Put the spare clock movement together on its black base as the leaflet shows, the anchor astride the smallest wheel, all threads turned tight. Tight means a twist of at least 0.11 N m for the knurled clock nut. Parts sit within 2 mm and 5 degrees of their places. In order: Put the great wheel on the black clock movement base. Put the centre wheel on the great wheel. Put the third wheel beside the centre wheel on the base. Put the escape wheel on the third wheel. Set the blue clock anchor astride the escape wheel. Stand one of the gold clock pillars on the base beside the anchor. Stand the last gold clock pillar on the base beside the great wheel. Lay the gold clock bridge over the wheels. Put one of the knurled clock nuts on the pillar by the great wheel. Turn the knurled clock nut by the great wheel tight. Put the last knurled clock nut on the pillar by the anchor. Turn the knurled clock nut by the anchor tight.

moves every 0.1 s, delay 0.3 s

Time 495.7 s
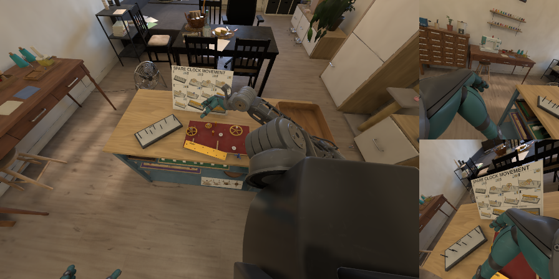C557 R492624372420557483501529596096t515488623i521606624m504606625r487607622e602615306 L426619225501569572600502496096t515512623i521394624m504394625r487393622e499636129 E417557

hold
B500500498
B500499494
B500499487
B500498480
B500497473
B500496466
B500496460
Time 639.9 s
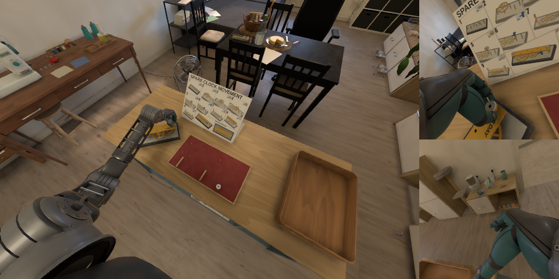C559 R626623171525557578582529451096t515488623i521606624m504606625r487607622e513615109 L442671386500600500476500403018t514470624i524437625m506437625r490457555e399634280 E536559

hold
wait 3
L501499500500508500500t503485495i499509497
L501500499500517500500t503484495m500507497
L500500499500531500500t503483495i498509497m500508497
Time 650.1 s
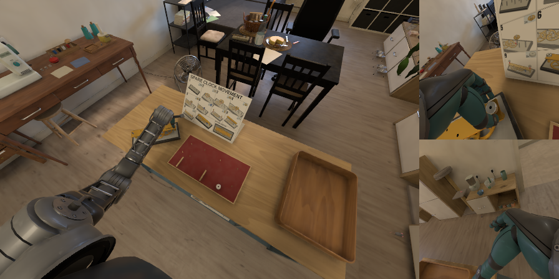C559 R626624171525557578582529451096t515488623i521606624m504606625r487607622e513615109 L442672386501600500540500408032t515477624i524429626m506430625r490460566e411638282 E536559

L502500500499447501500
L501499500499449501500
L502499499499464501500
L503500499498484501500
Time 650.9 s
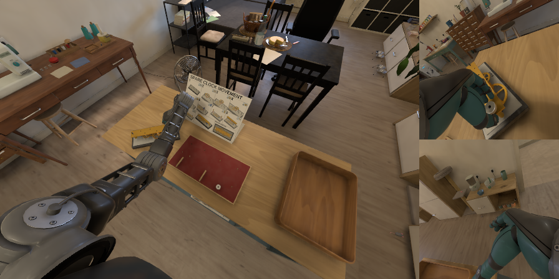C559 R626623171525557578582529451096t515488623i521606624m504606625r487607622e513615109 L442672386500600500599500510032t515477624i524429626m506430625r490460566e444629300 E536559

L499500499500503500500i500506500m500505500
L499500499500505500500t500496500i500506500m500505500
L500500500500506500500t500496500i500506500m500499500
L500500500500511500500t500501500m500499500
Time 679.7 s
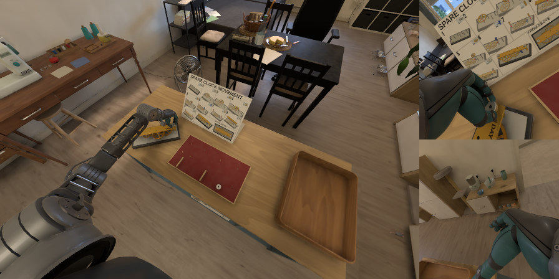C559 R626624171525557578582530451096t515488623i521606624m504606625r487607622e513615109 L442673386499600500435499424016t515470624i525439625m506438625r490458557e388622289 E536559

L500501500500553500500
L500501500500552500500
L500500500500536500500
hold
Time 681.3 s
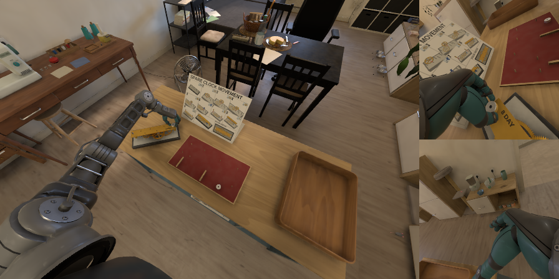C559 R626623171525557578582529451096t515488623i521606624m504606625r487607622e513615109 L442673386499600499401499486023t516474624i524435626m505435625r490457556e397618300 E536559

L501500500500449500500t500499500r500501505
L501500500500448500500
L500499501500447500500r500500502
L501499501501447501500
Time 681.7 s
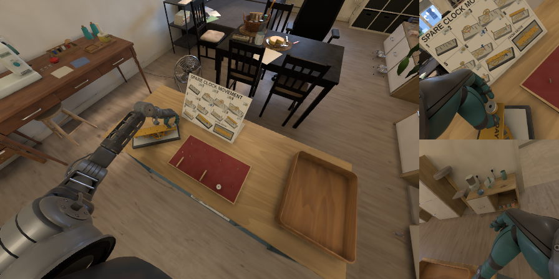C559 R626624171525557578582529451096t515488623i521606624m504606625r487607622e513615109 L442673386500600499435499424033t515478624i524429626m506430625r490459562e390625287 E536559

L502500501500447501500
L502500501500447501500
L501500501500447501500
L501500500499447501500
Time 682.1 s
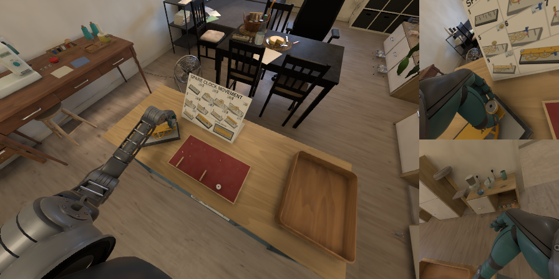C559 R626623171525557578582529451096t515488623i521606624m504606625r487607622e513615109 L442673386501600500502500400032t515477624i524429626m506430625r490460566e400635281 E536559

L502500500499447501500
L502499500499447501500
L502499500499447501500
L501500500499448501500
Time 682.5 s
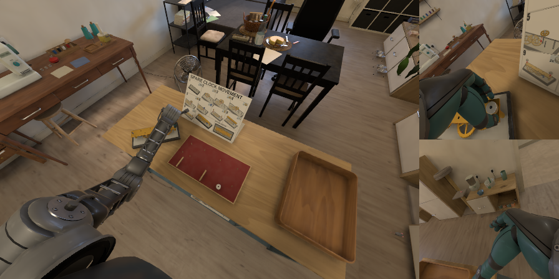C559 R626623171526557578582529451096t515488623i521606624m504606625r487607622e513615109 L442673386501600500569499428032t515477624i524429626m506430625r490460566e421639285 E536559

L502499499499462501500
L502499499499482501500
hold
hold
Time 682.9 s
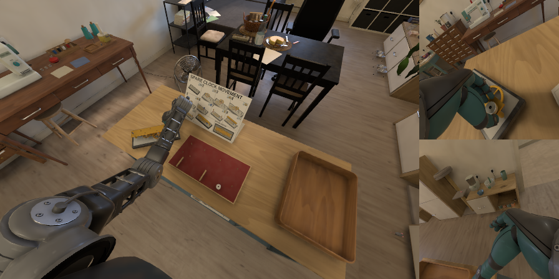C559 R626623171525557578582529451096t515488623i521606624m504606625r487607622e513615109 L442673386501600501600499494032t515477624i524429626m506430625r490460566e441632296 E536559

L501499500499502500500t500498500i500504500m500502500
L500499501499504500500t500496500i500506500m500505500
L500500500500505500500t500496500i500506500
L500500500500507500500t500496500i500507500m500505500
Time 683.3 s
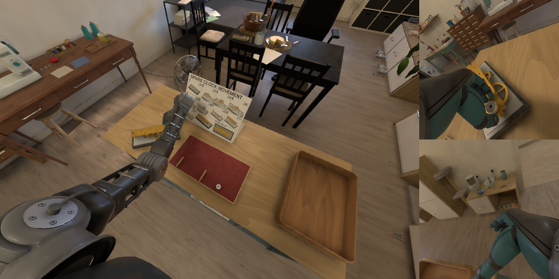C559 R626623171525557578582529451096t515488623i521606624m504606625r487607622e513615109 L442673385500600500599500510032t515477624i524429626m506430625r490460566e444629299 E536559

L501500499500512500500t500496500i500506500m500505500
L500500500500519500500t500496500i499501499m500501500e483511489
L500501500500534500500t500496499i499505498m500502499
L500501500500548499500t501486496i498510497m500507497r500500497
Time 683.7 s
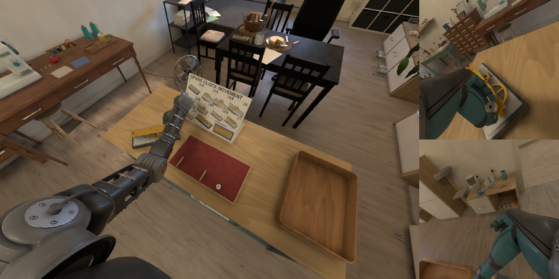C559 R626623171525557578582529451096t515488623i521606624m504606625r487607622e513615109 L442673385500600500600500503022t515473624i524436626m506435625r490460566e443630298 E536559

L500501499500556499500t502477492i498514496m499512495
L500500499500557500500t502475490i498514495m499513494r500500497e445511473
L500500499500558500500t502475491i497515495m499513495r500500497
L499500499500558499500r500500497
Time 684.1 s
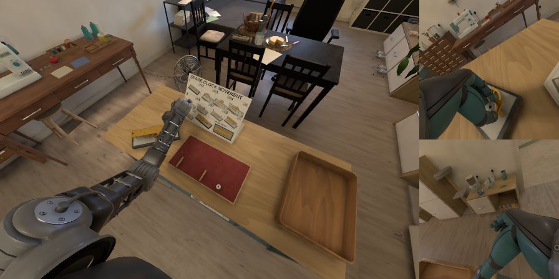C559 R626624171525557578582529451096t515488623i521606624m504606625r487607622e513615109 L442673386500600500587500450018t516470624i524438625m506436625r490460564e427639287 E536559

L499501500500558499500r500500497
L499501499500557499500t501475491r500499497
L499501499500555499500
L498501500499553499500r500499498
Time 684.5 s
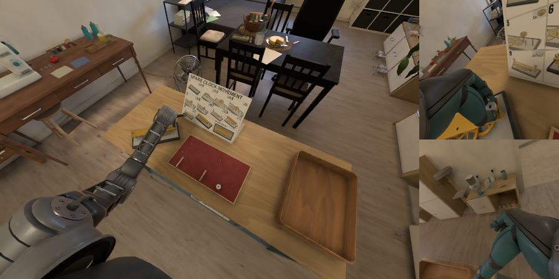C559 R626623171525557578582530452096t515488623i521606624m504606625r487607622e513615109 L442673386499600499533500405016t516470624i524439626m505437625r490460561e410639281 E536559

L498501500499552499500
L498501500499551499500r500499498
L499501500499551499500
L499501501499551499500
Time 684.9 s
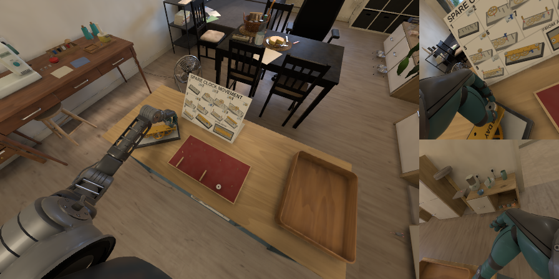C559 R626623171525557578582530452096t515488623i521606624m504606625r487607622e513615109 L442673386499600500456499410016t515470624i523439626m505437625r490459558e392629283 E536559

L499501501499552499500
L499501501499554499500
L499501501500549500500
L499500501500530500500t500474490r500499500
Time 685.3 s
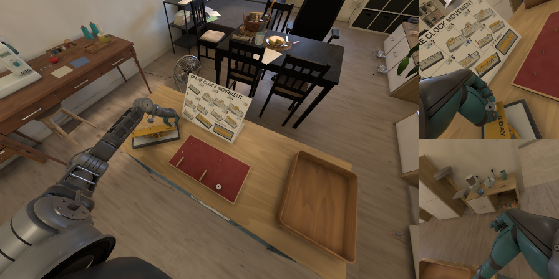C559 R626623171525557578582529451096t515488623i521606624m504606625r487607622e513615109 L442673386499600500408499462016t516470624i523439626m505438625r490458556e392620295 E536559

hold
Lt497474490m501510495
hold
L500501501499498500500t498483495i499510497m500507497
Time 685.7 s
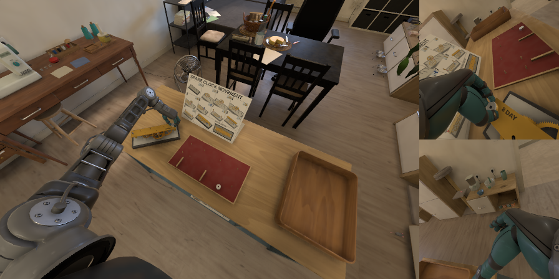C559 R626623171525557578582529451096t515488623i521606624m504606625r487607622e513615109 L442673386500600501403500523016t518470624i523439626m505439625r490457556e405613308 E536559

L500501500499491500500t500496499i500502499m499503499
L500501500500480500500t501502500i500498500m499499500e485513483
L500502500500462501500t501503500i499496500m499497500
L500502500500449500500t501506500i500492500m500494500r500501501
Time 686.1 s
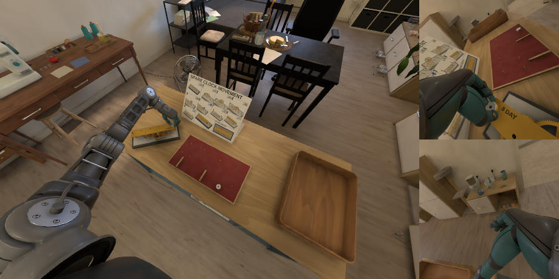C559 R626623171525557578582529451096t515488623i521606624m504606625r487607622e513615109 L442673386500600500403500524017t517470624i524439626m506438625r490457556e405613309 E536559

L500500499500444499500t499506500i499491499m500493500r500502505e473525455
L500498499500444499500t498503500i500495500m501495500r500501505e495534455
L501499500500444500500t498500500i500499500r500501505e508535460
L501500501501445500500r500501505
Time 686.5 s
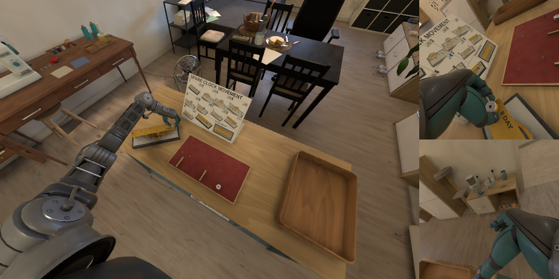C559 R626624171525557578582529451096t515488623i521606624m504606625r487607622e513615109 L442673386499600499403499478025t517474624i524434626m505434625r490457556e396619298 E536559

L500499501501444500500r500501504
L499498501501442500500r500501503e536526483
L501499501500441501500
L502500501500443501500
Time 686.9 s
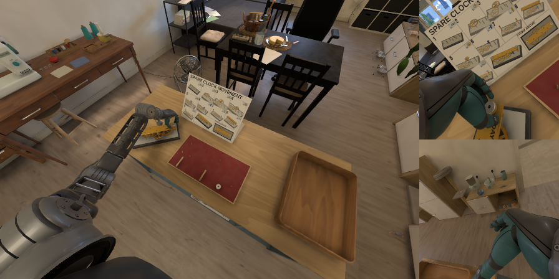C559 R626623171525557578582529451096t515488623i521606624m504606625r487607622e513615109 L442673385500600499446499416033t515477624i524429626m506429625r490459563e396632283 E536559

L502499501501462501500
L500499500501483501500
hold
hold
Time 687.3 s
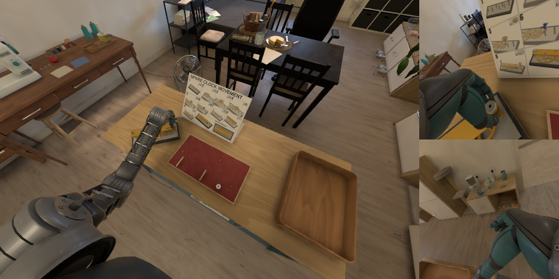C559 R626623171526557578582529451096t515488623i521606624m504606625r487607622e513615109 L442673386501600499523499403032t515477624i524429626m506429625r490460566e413641279 E536559

L501500500
hold
L500500500499501500500t500495500i500506500m500505500
L500501500499502500500
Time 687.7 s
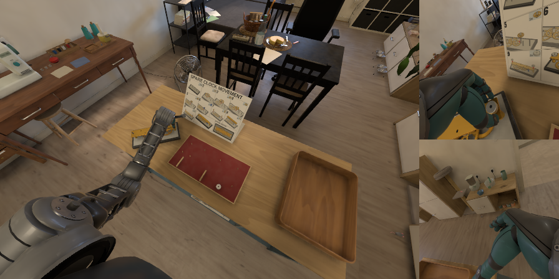C559 R626623171525557578582529451096t515488623i521606624m504606625r487607622e513615109 L442673386500600500537500407032t515477624i524429626m506429625r490460566e417642279 E536559

L500501501500504500500t500495500i500506500m500505500
L500500500500506500500t500496500i500506500m500505500
L499500500500509500500t500499500i500506500m500505500
L499500500500514500500i500502500m500501500
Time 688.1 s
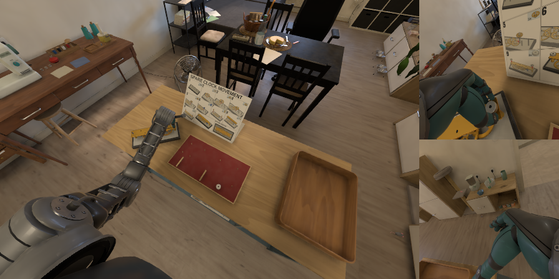C559 R626623171525557578582529451096t515488623i521606624m504606625r487607622e513615109 L442673386500600500536500407025t515473624i524434626m506433625r490460566e417641279 E536559

L500500499500524500500t500490497i499505498m500504498r500500499
L500501499500539500500t501479493i498509496m500507496r500500497
L499501499500551499500t501473490i498514495m500512495
L498500500500556499500t500475491m500512495r500500497
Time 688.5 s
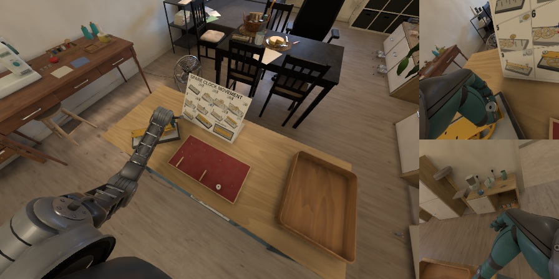C559 R626623171525557578582529451096t515488623i521606624m504606625r487607622e513615109 L442673386500600500524500403020t516473625i524438626m506437626r490460566e413641279 E536559

L499500500500556499500m500512495r500500497
L499500500500555499500t497476491r500500497e484474527
L500500500500554499500t495476491i497514495r500500497
L500500500500555499500
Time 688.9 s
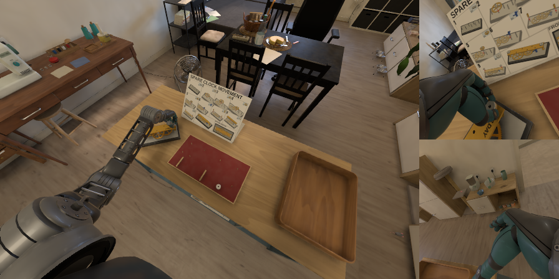C559 R626623171525557578582529452096t515488623i521606624m504606625r487607622e513615109 L442673386499600499461499408015t520469624i524438625m506437625r490460563e398634281 E536559

L499500501500556499500t492477491r500499497
L498499503500556500500t490478491i498510496
L498498503500549500500
L499497505500529500500t488481492m500512495r500499499
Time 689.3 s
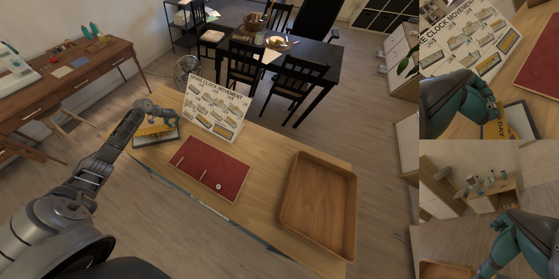C559 R626623171525558578582529451096t515488623i521606624m504606625r487607622e513615109 L442673385500600500408499461012t523467624i524441625m506438625r490460559e395624293 E536559

L499497505500511500500t486483493m500513494
Lt484485493r500498499
Li499506498m499514494
L500498503500500500500
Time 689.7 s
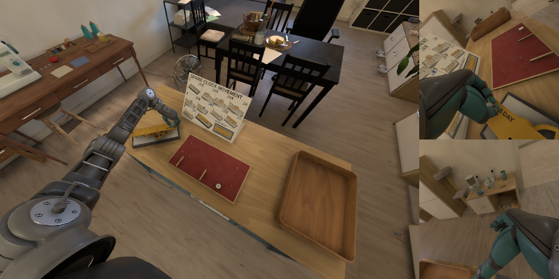C559 R626623171525558578582529451096t515488623i521606624m504606625r487607622e513615109 L442674385500600499403500523007t525462622i523443624m506437625r490459557e406615308 E536559

Lt485486494i500503499m499515493
hold
Li500499500
L501498506501498500500t495491496i500499500m500512495
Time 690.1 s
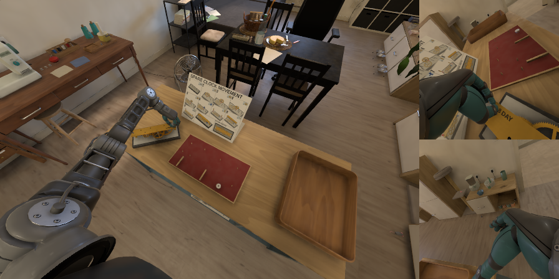C559 R626623171525558578582529451096t515488623i521606624m504606625r487607622e513615109 L442674384500600498403501525004t522461622i523447623m506437625r490457556e407615309 E536559

L502498508502492500500t496497499i500501500m500504499
L502497509502483501500t500501500i500499500m500499500
L501497508501466501500t498503500i500497500m500497500
L501498507501451501500t498504500i500495500m499496500
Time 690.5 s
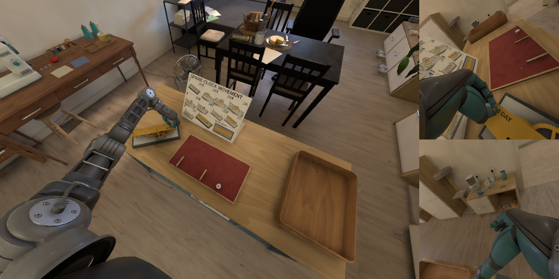C559 R626623171525558578582529451096t515488623i521606624m504606625r487607622e513615109 L442674384501600498403501523004t522461622i523447623m506437625r490457556e406615308 E536559

L501498506501444500500t494511501i501488501m500493499r500502504
L501498504501444499500t491512501i500487501m500494500r500501505e487527459
L500498503501445499500t491512501i500487501m501499500r500501505e501529462
L501500500501446500500t496505501i499495501r500501506
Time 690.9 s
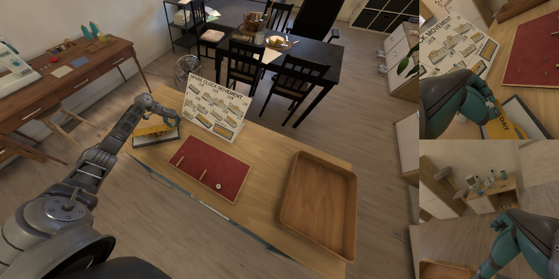C559 R626623171525558578582529451096t515488623i521606624m504606625r487607622e513615109 L442674385499600499404499473016t523467623i524440624m505432625r490457556e398620299 E536559

L501499499501445501500t500500501i500501501e518525475
L500499501500443500500r500501504
L501499501500441500500t501498500
L501499501501441501500
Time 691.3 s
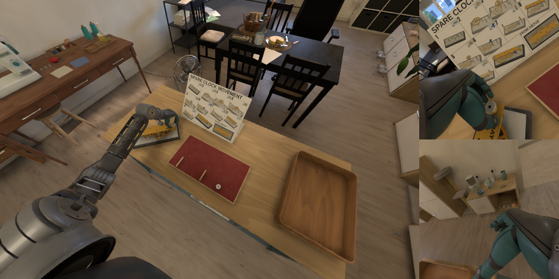C559 R626624171525558578582529451096t515488623i521606624m504606625r487607622e513615109 L442673386500600499458499409035t514479624i524428625m506429625r490459564e397633282 E536559

L501499500501455501500
L501499500501477501500
hold
hold
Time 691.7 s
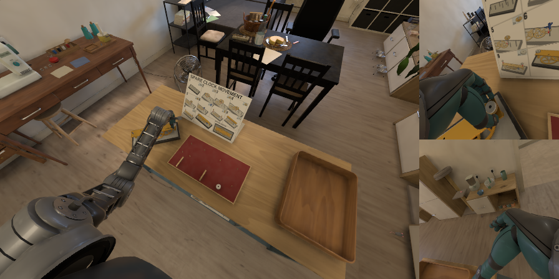C559 R626623171526557578582529451096t515488623i521606624m504606625r487607622e513615109 L442673386501600500527499404032t515477624i524430625m506430625r490460566e411640279 E536559

hold
hold
hold
L499500500
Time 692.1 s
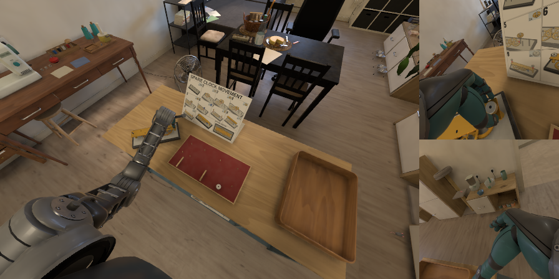C559 R626623171525557578582529451096t515488623i521606624m504606625r487607622e513615109 L442673386500600500537500407032t515477624i524430625m506430625r490460566e417641279 E536559

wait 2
Lt500499500i500502500
L499501500499502500500t500495500i500505500m500504500
L499501500499503500500i500505500
L499500500500505500500t500495500i500506500m500504500
L500500500501507500500t500496500i500506500m500504500
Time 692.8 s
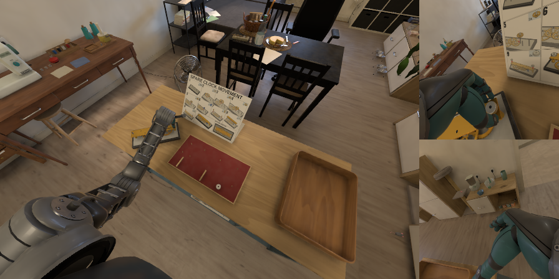C559 R626623171525557578582529451096t515488623i521606624m504606625r487607622e513615109 L442673386500600500537500407031t515477624i524430625m506430625r490460566e416641279 E536559

L500500500500512500500t500501500i500506500m500504500
L500500500500519500500t500501500i499501500m500504501
L499500500500533500500t500495499i499504499m500501500
L499501499500547499500t501483495i498508497m500504497r500500498
